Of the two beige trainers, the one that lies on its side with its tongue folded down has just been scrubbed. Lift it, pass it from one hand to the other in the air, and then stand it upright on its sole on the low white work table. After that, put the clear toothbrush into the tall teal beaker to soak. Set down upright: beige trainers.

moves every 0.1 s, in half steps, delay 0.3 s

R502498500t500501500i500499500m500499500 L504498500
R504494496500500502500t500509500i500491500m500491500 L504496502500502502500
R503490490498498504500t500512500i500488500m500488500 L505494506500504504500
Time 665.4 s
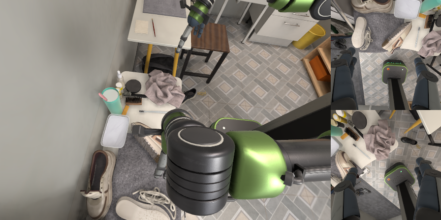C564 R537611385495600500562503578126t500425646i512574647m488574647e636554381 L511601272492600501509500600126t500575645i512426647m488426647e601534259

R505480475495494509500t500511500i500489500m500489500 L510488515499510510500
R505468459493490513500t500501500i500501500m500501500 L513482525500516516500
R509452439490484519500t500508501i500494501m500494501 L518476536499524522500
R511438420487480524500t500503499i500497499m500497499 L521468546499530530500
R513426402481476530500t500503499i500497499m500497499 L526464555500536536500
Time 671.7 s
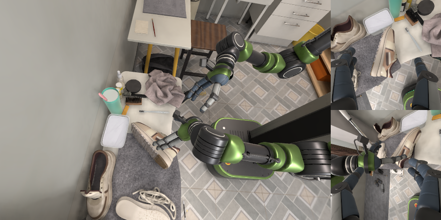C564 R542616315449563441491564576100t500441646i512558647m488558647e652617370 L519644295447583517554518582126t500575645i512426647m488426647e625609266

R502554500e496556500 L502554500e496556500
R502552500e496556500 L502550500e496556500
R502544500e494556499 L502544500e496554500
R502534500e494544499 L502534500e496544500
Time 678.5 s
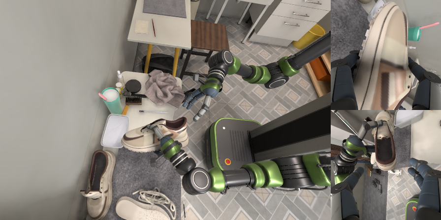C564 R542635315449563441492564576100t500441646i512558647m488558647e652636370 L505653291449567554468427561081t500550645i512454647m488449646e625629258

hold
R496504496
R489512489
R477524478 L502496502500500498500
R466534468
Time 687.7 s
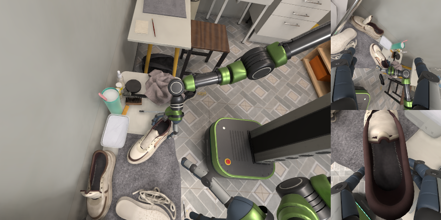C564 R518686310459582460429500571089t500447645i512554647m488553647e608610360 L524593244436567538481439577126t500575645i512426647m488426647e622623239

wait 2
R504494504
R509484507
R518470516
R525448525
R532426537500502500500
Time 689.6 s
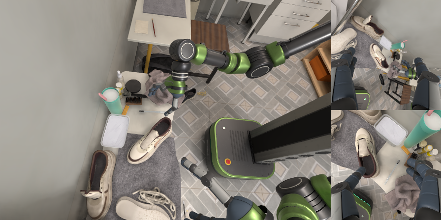C564 R509644328454587480442487580093t500444646i512554647m488554646e609611364 L524593244436567538481439577126t500575645i512426647m488426647e622623239

R461490529511514505500
R480494516506508503500
hold
hold
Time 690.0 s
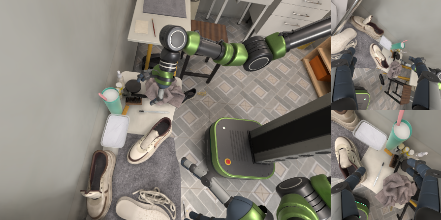C564 R495636337451587498455476586093t500444646i512554647m488554646e599600363 L524593244436567538481439577126t500575645i512426647m488426647e622623239

hold
R502500502
R502506502e496502500 L502504502e498506500
R502518502e496512500 L502516502e498518500
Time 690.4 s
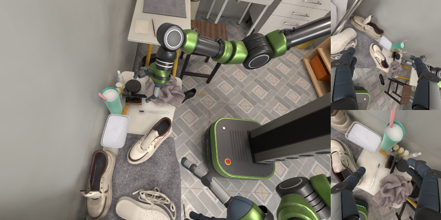C564 R493636339450587502458473587093t500444646i512554647m488554646e598598363 L524593244436567538481439577126t500575645i512426647m488426647e622623239

R502532502e496528500 L502532502e498534500
R502548502e496542500 L502548502e500546500
R502560502e498550500 L502560502e502556504
R502564502e498554500 L502564502e504558504
R502562502e498552500 L502560502e502558502
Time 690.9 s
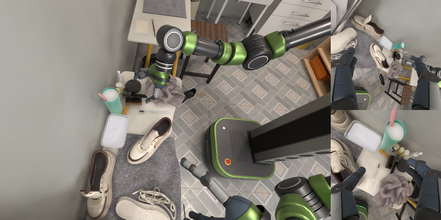C564 R493637339450587502458473587093t500444646i512554647m488554646e598600363 L524595244436567538481439577126t500575645i512426647m488426647e622625239

R504558502e498552500 L502556502e500556502
R504552500e496550500 L502552502e498554500
R502552500e496550500 L502552502e498554500
R502552500e496550500 L502552502e498554500
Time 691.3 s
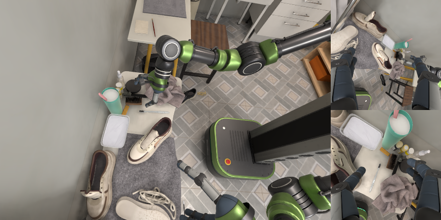C564 R492648339450587502458473587093t500444646i512554647m488554646e598609363 L524606244436567538481439577126t500575645i512426647m488426647e622634239

R502554502e496550500 L502554502e498554500
R502550502e496550500 L502550502e498554500
R502552502e496552500 L502552502e498554500
R502552502e496552500 L502552502e498556500
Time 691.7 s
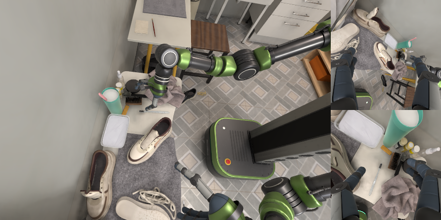C564 R492657339450587502458473587093t500444646i512554647m488554646e598617363 L524615244436567538481439577126t500575645i512426647m488426647e623643239

R502554502e498552500 L502554502e498556500
R502554502e498552500 L502552502e498556500
R502550502e496552500 L502550502e496554498
R502542502e496550500 L502540502e492550497
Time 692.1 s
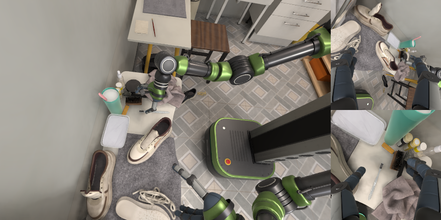C564 R492666339450587502458473587093t500444646i512554647m488554646e598626363 L524623244436567538481439577126t500575645i512426647m488426647e622652239

R502526502e496536500 L502526502e492536497
hold
hold
L502500502
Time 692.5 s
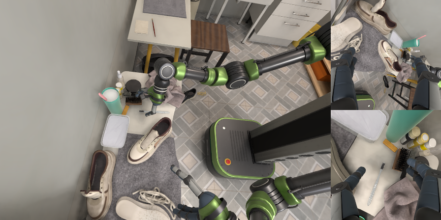C564 R492674339450587502458473587093t500444646i512554647m488554646e598635363 L524632244436567538481439577126t500575645i512426647m488426647e622661239

hold
hold
R500506502t500508500i500492500m500491500
R500514502t500511500i500488500m500488500
R496526502t500511500i500488500m500488500
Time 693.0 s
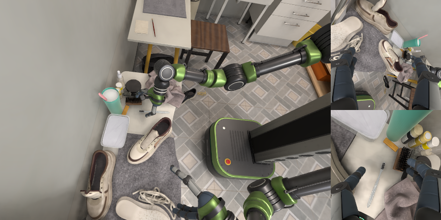C564 R493676339450587502458473587093t500444646i512554647m488554646e598638363 L524633244436567538481439577126t500575645i512426647m488426647e621663238

R494538505t500511500i500488500m500488500
R493548505t500511500i500488500m500488500
R491552505t500512500i500488500m500488500
R491552505t500512500i500488500m500488500
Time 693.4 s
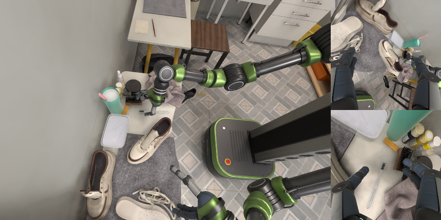C564 R492677339450587502458473587073t500454646i512544647m488544646e598638363 L524633244436567538481439577126t500575645i512426647m488426647e621663239

R493550505t500512500i500488500m500488500
R494546505t500503500i500499500m500499500
R498542504t500508498i500494499m500494499
R500536502t500504500i500496500m500497500
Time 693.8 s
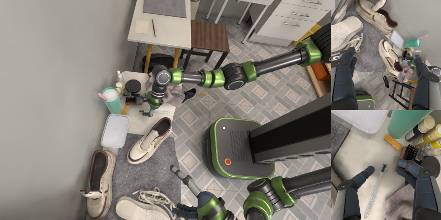C564 R491685339450587502458473587050t500466646i512533647m488532647e597636364 L524633244436567538481439577126t500575645i512426647m488426647e621663239

R502530502t500507498i500494499m500495499
R502522502t500515495i500488497m500488497
R502516502t500502500i500498500m500499500
Rt500508498i500493499m500493499
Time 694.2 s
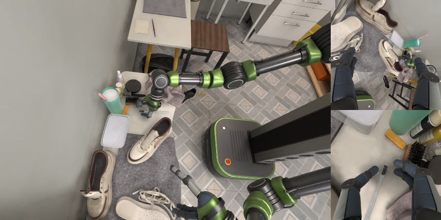C564 R489693340450587502458473587030t500476645i512524646m488524646e596635364 L524633244436567538481439577126t500575645i512426647m488426647e621663239

Rt500492504i500504502m500503502
Rt500491504
Rt500488504m500504501
Rt500488504
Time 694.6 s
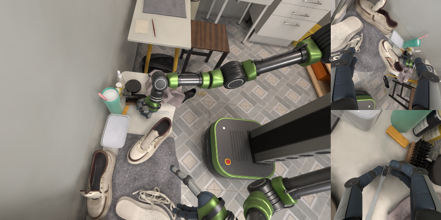C564 R489696340450586502458473587015t500486643i512517645m488518645e596634364 L525633244436567538481439577126t500575645i512426647m488426647e621663239

Rt500487504
Rt500499502i500495500m500495500
R504506498t500501502m500495500
Rt500502501i500494500
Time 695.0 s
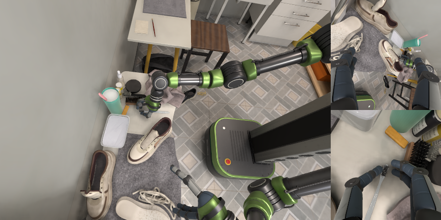C564 R489695340450586502458473587019t500484644i512520647m488520646e596634364 L525633244436567538481439577126t500575645i512426647m488426647e621663239

Rt500502501i500494500m500495500
Rt500502501i500494500m500495500
Rt500502501i500494500
Rt500502501i500494500m500495500
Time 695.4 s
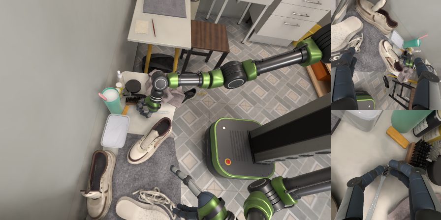C564 R489695340450586502458473587012t500487644i512516647m488516646e595634364 L525633244436567538481439577126t500575645i512426647m488426647e622663239

Rt500498501i500494500m500495500
Ri500495500m500495500
Rt500501500i500498499m500499499
Rt500505498i500497498m500497498
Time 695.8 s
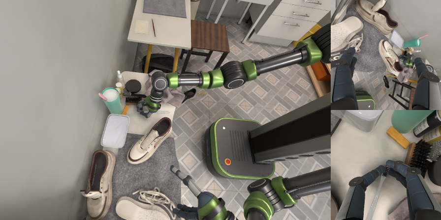C564 R489695339450586502458473587002t500490645i512508647m488511647e595634364 L525633244436567538481439577126t500575645i512426647m488426647e622663238

Rt500506498m500497498
hold
R503500506i500498499
R503496506
R503486506
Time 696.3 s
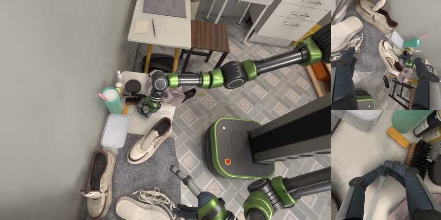C564 R489695339450586502458473587000t500490645i512504646m488509646e595634364 L525633244436567538481439577126t500575645i512426647m488426647e621663238

R502470504
R502444502499498506500t500502499i500499499m500497499
R500422502495496513500
R496398502493494525500
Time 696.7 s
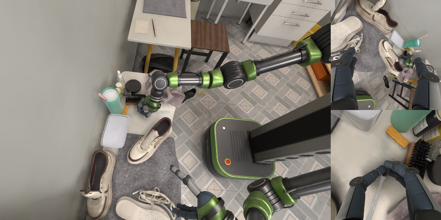C564 R489695340450587502458473587000t500491644i512504646m488509646e596634364 L524633244436567538481439577126t500575645i512426647m488426647e621663239

R492380503490492535500 L502498502
R488366503489492546500
R484358504488492554500t500503499
R480356502486492558500t500504499m500496498
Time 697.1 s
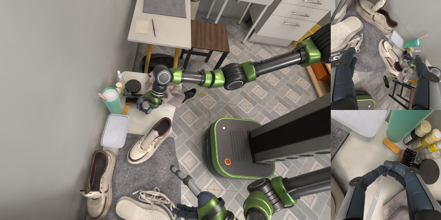C564 R489685340445584500458472586000t500491644i512504645m488510646e598638365 L524633244436567538481439577126t500575645i512426647m488426647e621663239

R478358502489492562500m500495498
R474362503489494566500
R470364503492496567500i500498500
R464370504494500569500i500499500
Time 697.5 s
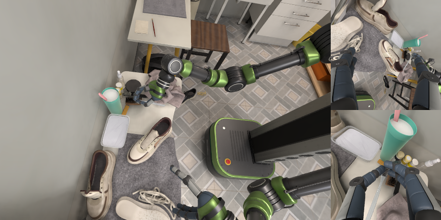C564 R485660340423563491463467587000t500491645i512504645m488510646e603645367 L524633244436567538481439577126t500575645i512426647m488426647e621663239

R460372505496504571500t500503499m500496499
R454380503496508571500t500502499
R450386502498510573500t500503499
R444396502500514570500t500504498i500498499m500495498
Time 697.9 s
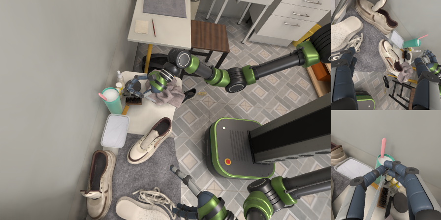C564 R479638340406531488475459588000t500491645i512504646m488510646e606649368 L524633244436567538481439577126t500575645i512426647m488426647e621663239

R442406503502518568500
R444420502501520562500
R448436502502522556500
R460454503501518542500
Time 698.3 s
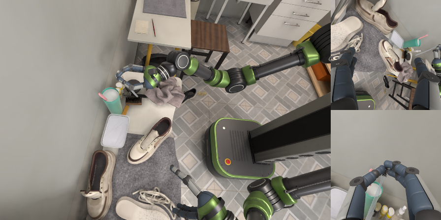C564 R470620340401493493497454589000t500491645i512504646m488510646e606648367 L524633244436567538481439577126t500575645i512426647m488426647e621663239

R472470503501514530500
R485482506
R494490503501506508500t500502499i500499500m500496498
R500494502t500502500
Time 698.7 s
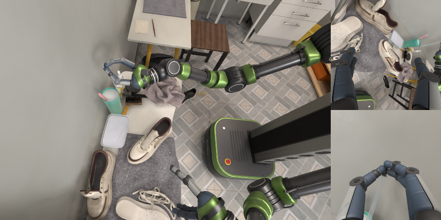C564 R463610340406466502518455588000t500491644i512504645m488510646e602643364 L524633244436567538481439577126t500575645i512426647m488426647e621663239

hold
hold
hold
R500504500498498502500
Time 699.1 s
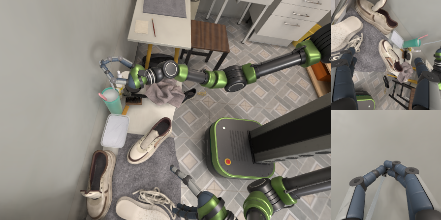C564 R461607341409460505524456587000t500491645i512504646m488509646e600641364 L524633244436567538481439577126t500575645i512426647m488426647e621663239

R498514500496498502500
R496532498496498502500
R498550498496498502500
R500568500
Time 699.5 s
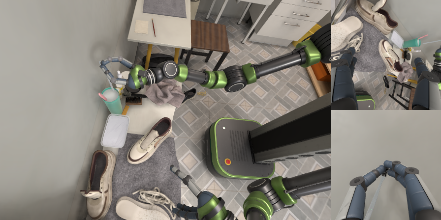C564 R461608341409459506525457587000t500491645i512504646m488509646e600641363 L524633244436567538481439577126t500575645i512426647m488426647e622663239

R502582502
R502588502
R504590502
R504588502
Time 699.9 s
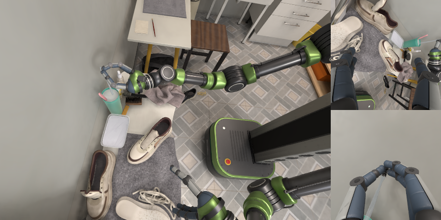C564 R460616340409458505524459588000t500491645i512504646m488509646e600641363 L524633244436567538481439577126t500575645i512426647m488426647e621663239

R506586501
R506576501
R506566503
R504554504
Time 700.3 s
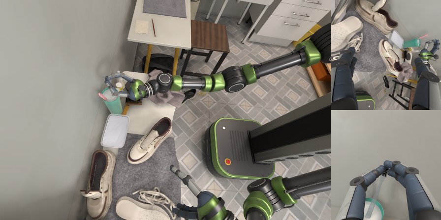C564 R460631340409458505524459588000t500491645i512504646m488509646e601642364 L524633244436567538481439577126t500575645i512426647m488426647e621663239

R504544504
R504532502
R506520501
hold
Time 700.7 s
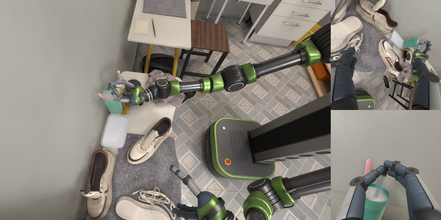C564 R460642340409458505524459588000t500491645i512504646m488509646e599640363 L524633244436567538481439577126t500575645i512426647m488426647e621663239

R504504502
R504500502
hold
Rt500504498i500499500m500496499
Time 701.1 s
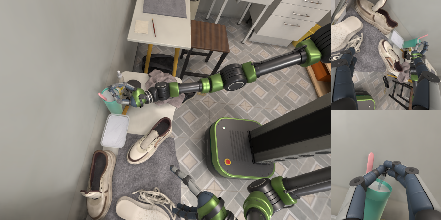C564 R460646340409458505524459588000t500491645i512504646m488509646e598638363 L524633244436567538481439577126t500575645i512426647m488426647e621663239

hold
hold
hold
R506494501
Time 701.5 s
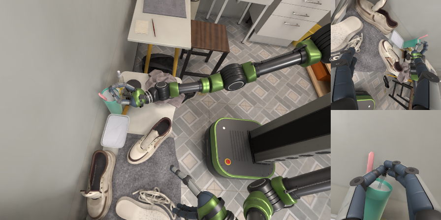C564 R460646340409458505524459588000t500491645i512504646m488509646e598637363 L524633244436567538481439577126t500575645i512426647m488426647e622663239

hold
hold
hold
hold
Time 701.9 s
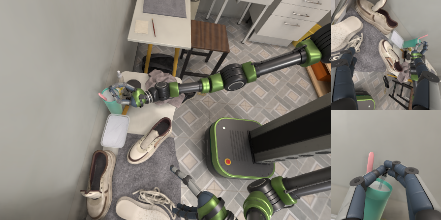C564 R460646340409458505524459588000t500492645i512504646m488510647e598638363 L524633244436567538481439577126t500575645i512426647m488426647e621663239

Rt500502500i500499500m500496499
Rt500501500i500499500m500499500
Rt500499500i500501500m500501500
Rt500498500i500503500m500502500
Rt500497500i500504500m500503500
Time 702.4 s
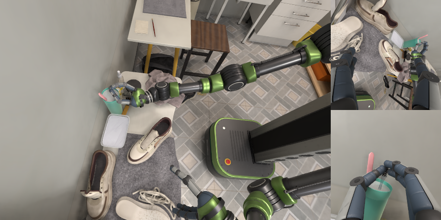C564 R460646340409458505524459588000t500491645i512504646m488510647e598638363 L524633244436567538481439577126t500575645i512426647m488426647e621663239

Rt500496500i500505500m500504500
Rt500492500i500512500m500507500
hold
Rt500495500
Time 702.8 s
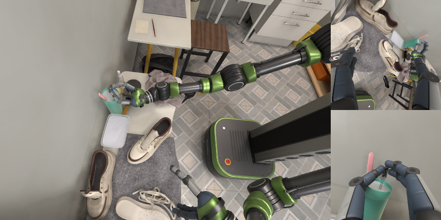C564 R460646340409458505524459588004t500489645i512507646m488512647e598638363 L524633244436567538481439577126t500575645i512426647m488426647e621663239

Rt500497500
hold
hold
hold
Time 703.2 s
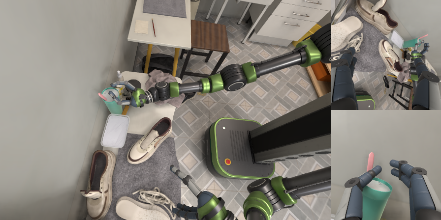C564 R460646340409458505524459588019t500482645i512517646m488518647e598638363 L524633244436567538481439577126t500575645i512426647m488426647e621663239

hold
hold
R510492503
R518488502
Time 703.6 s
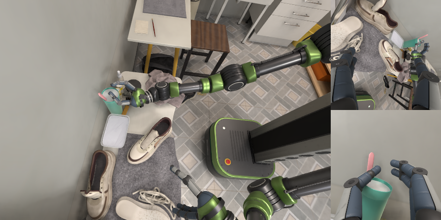C564 R460646340409458505524459588021t500480645i512518646m488519647e598638363 L524633244436567538481439577126t500575645i512426647m488426647e621663239

R536478500
R552466498
R568456498
R579448501498500502500
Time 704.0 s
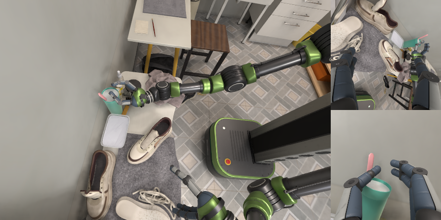C564 R461645340409458505524459588021t500480645i512518646m488519647e600640363 L524633244436567538481439577126t500575645i512426647m488426647e621663239

R591446506
R600448513
R613450523
R620454533
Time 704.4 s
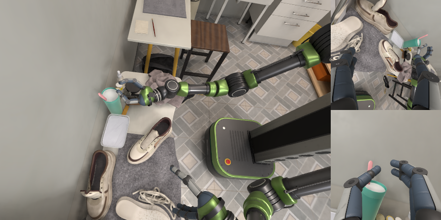C564 R470640340409458505524459588021t500480645i512518646m488519647e611653364 L524633244436567538481439577126t500575645i512426647m488426647e621663239

R621458539
R613462537
R590470530
R565478521
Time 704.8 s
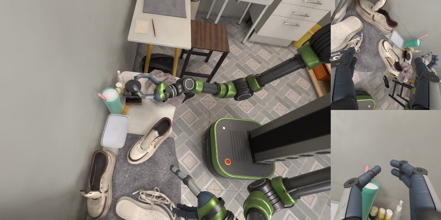C564 R489631343409458505524459588021t500480645i512518646m488519647e625665366 L524633244436567538481439577126t500575645i512426647m488426647e621663239

R536486514
hold
R506496503
hold
